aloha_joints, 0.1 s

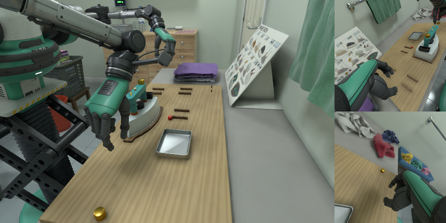R joints 123 30 -127 100 -82 101 -17, 471 -213 102, -1 -3 -100, -22 -97 3, 18, tips 15 24 124, 15 70 125, 7 44 73, -10 41 66, -21 39 60. L joints 129 92 -119 113 110 -56 -9, 452 312 156, -13 -23 -96, -87 49 -1, 36, tips 15 -21 125, 24 -73 126, 7 -72 126, -10 -40 66, -21 -39 59. Torso joints 221. Base. Camera 669 -532 364, -21 85 -48, 98 21 -4
[2.249, 1.600, -2.079, 1.972, 1.924, -0.983, -0.156, 0.38, 0.015, -0.021, 0.125, 0.024, -0.073, 0.126, 0.007, -0.072, 0.126, -0.010, -0.040, 0.066, -0.021, -0.039, 0.059, 2.154, 0.516, -2.220, 1.746, -1.440, 1.756, -0.291, 0.19, 0.015, 0.024, 0.124, 0.015, 0.070, 0.125, 0.007, 0.044, 0.073, -0.010, 0.041, 0.066, -0.021, 0.039, 0.060, 0.221, 0.000, 0.000, 0.000]

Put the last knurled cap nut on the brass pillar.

[2.247, 1.598, -2.081, 1.970, 1.923, -0.980, -0.156, 0.38, 0.015, -0.021, 0.125, 0.024, -0.073, 0.125, 0.007, -0.072, 0.126, -0.010, -0.040, 0.066, -0.021, -0.039, 0.060, 2.180, 0.664, -2.298, 1.880, -1.676, 1.662, -0.485, 0.19, 0.015, 0.024, 0.124, 0.015, 0.070, 0.125, 0.007, 0.044, 0.073, -0.010, 0.041, 0.066, -0.021, 0.039, 0.059, 0.221, 0.000, 0.000, 0.000]
